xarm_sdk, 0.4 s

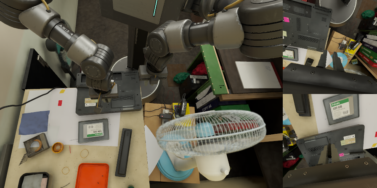R 486 -7 857, 0 0 -100, 42 -91 0, 10. L 358 153 907, 0 0 -100, -42 91 -1, 19. Base. Camera 681 157 1529, -38 -3 -92, -32 94 10
right.set_servo_cartesian([486.1, -6.6, 857.3, 179.9, 0.4, 24.8])
right.set_gripper_position(77)
left.set_servo_cartesian([358.4, 152.9, 906.8, -179.7, 0.1, -155.2])
left.set_gripper_position(147)
base.move(0.0, 0.0, 0.0)

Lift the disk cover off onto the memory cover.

right.set_servo_cartesian([487.5, -8.1, 857.2, 179.9, 0.3, 24.8])
right.set_gripper_position(0)
base.move(0.2, 0.0, 0.0)
